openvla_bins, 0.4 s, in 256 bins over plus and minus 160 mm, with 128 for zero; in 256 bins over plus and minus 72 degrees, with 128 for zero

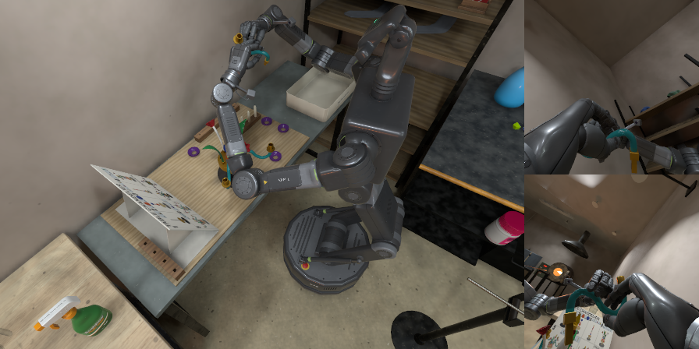R -45 -450 1019, -29 96 -2, -39 -13 -91, 11, tips 12 31 125, 22 56 126, 6 58 125, -11 43 56, -21 38 54. L -12 -432 993, 56 -48 68, -1 81 59, 6, tips 15 -35 125, 24 -56 126, 7 -56 125, -9 -41 58, -21 -40 52. Base. Camera 1876, -4 -59 -80

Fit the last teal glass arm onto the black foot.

133 115 128 128 128 128 65 128 121 128 128 137 128 128 136 128 128 127 132 127 128 129 128 128 128 128 128 128 0 128 128 128 128 128 128 128 128 128 127 127 127 128 127 127 128 128 128
